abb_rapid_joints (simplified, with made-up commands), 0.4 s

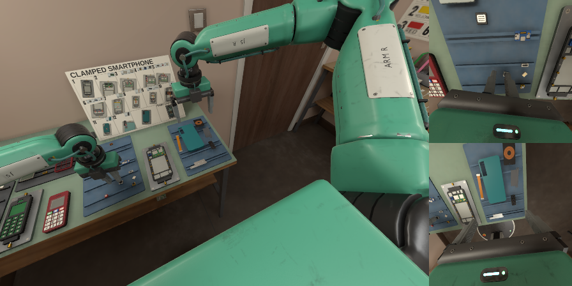R joints 120 36 -118 104 -69 77 -119, 566 -172 197, 0 -1 -100, -1 -100 1, 110. L joints 88 41 -100 109 -95 80 -121, 542 167 37, 0 1 -100, -17 -99 -1, 20. Torso joints 587. Base. Camera 127 -35 556, 60 -29 -75, -44 -90 0
T_ROB_R: MoveAbsJ [120.3,36.2,-117.6,104.5,-69.0,77.0,-119.2], v10, fine, tool0;
T_ROB_R: g_MoveTo 110.0;
T_ROB_L: MoveAbsJ [88.1,41.0,-99.8,108.9,-95.4,80.2,-121.3], v10, fine, tool0;
T_ROB_L: g_MoveTo 20.1;
Set_torso [587.2];
Set_base [0.0,0.0,0.0];

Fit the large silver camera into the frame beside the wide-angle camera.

T_ROB_L: MoveAbsJ [87.8,41.1,-100.0,108.9,-95.8,79.9,-121.1], v20, fine, tool0;
